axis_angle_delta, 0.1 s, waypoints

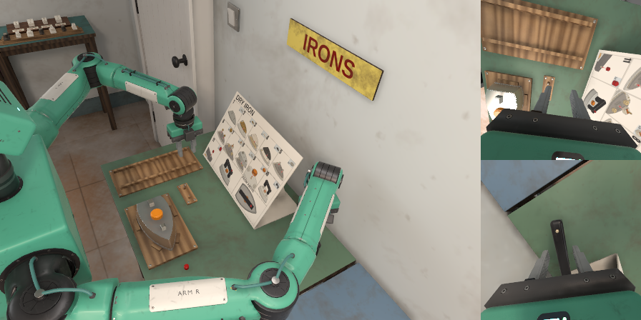R 761 -215 84, 0 0 -100, -94 34 0, 47. L 548 231 139, 0 1 -100, 100 -2 0, 39. Base. Camera 201 -642 936, 41 62 -67, 85 -52 4

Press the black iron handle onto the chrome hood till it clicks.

right position: -0.1 -0.1 -0.9
left position: 0.0 0.0 0.0; rotation: 0.65 -0.15 0.75 0.6
base: 0.0 0.0 0.0
